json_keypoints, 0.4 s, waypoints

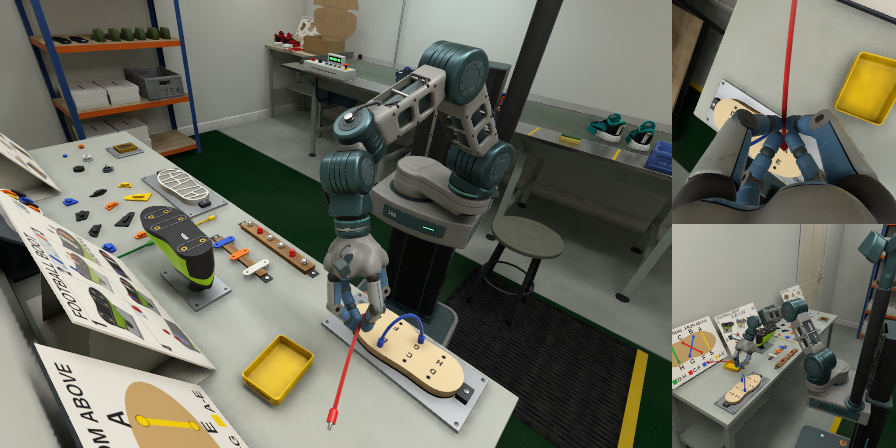R 588 119 117, 20 34 -92, -37 -84 -39, 11, tips 0 -15 157, 15 0 157, 0 15 157, -15 0 157. Base. Camera 982 288 609, -70 -43 -57, -56 82 7
{"arm": {"points": [563.6, 77.7, 227.3, 593.7, 131.4, 123.2, 582.2, 105.7, 111.1], "thumb": [0.0, -14.6, 156.8], "index": [14.5, 0.0, 157.0], "middle": [0.0, 15.0, 156.9], "ring": [-15.0, 0.0, 156.9]}, "base": [0.0, 0.0, 0.000]}

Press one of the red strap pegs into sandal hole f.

{"arm": {"points": [481.3, 64.1, 213.8, 532.9, 139.2, 135.1, 532.0, 123.8, 122.4], "thumb": [0.0, -7.0, 153.2], "index": [2.9, 0.0, 151.2], "middle": [0.0, 3.6, 151.2], "ring": [-3.3, 0.0, 151.1]}}
